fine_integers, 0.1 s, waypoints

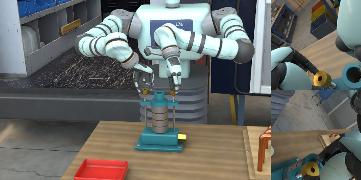R 505 -52 214, -1 0 -100, -47 88 0, 12, tips 13 22 104, 12 56 105, 5 38 53. L 504 52 216, 0 0 -100, -88 -47 0, 12, tips 13 -22 104, 12 -56 105, 6 -38 52. Base. Camera 1831 192 673, -93 -19 -32, -19 98 -4
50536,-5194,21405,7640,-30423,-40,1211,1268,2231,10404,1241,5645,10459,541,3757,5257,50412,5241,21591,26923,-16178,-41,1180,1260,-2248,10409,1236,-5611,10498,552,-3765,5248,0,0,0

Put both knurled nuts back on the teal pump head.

50574,-5391,21005,7636,-30422,-34,0,1469,4075,9824,1531,3874,9882,540,3709,5323,50412,5241,20991,26904,-16190,-36,0,1407,-4117,9809,1523,-3747,9885,550,-3716,5315,-14,10,-1
